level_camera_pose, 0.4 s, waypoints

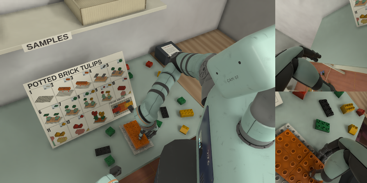R 66 844 479, -36 92 -19, 81 40 43, 23, tips 12 16 104, 20 52 105, 5 53 104. L -136 644 153, 0 100 0, 99 0 -16, 81, tips 13 10 103, 18 -89 104, 3 -90 105. Base. Camera 1630, 3 75 66, 100 -4 0
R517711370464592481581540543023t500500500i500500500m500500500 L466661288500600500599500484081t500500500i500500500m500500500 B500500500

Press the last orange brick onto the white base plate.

R516710370466592482582538543009t501506500i500505501m500505501 L465661288500600500599500484081
